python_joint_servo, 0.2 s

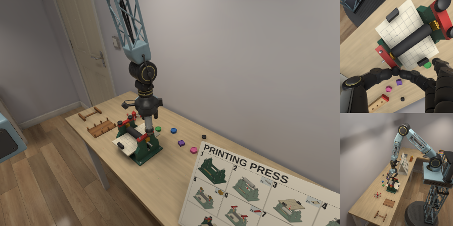R joints 6 48 -2 122 10 10 -60, 576 -78 145, 0 0 -100, 74 67 0, 15, tips 0 -22 158, 30 99 174, 0 17 160, -30 99 175. Torso joints 749. Base. Camera 148 -519 640, 66 50 -56, 58 -81 -3
arm.servo_j([0.113, 0.844, -0.042, 2.128, 0.173, 0.176, -1.050])
arm.gripper.move(0.015)
arm.move_thumb(0.000, -0.022, 0.158)
arm.move_index(0.030, 0.099, 0.174)
arm.move_middle(0.000, 0.017, 0.160)
arm.move_ring(-0.030, 0.099, 0.175)
torso.move(0.749)
base.move(0.000, 0.000, 0.000)

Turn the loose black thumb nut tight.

arm.servo_j([0.067, 0.847, -0.094, 2.130, 0.402, 0.181, -0.758])
arm.gripper.move(0.001)
arm.move_thumb(0.000, -0.014, 0.154)
arm.move_index(0.030, 0.096, 0.176)
arm.move_middle(0.000, 0.005, 0.154)
arm.move_ring(-0.030, 0.094, 0.176)
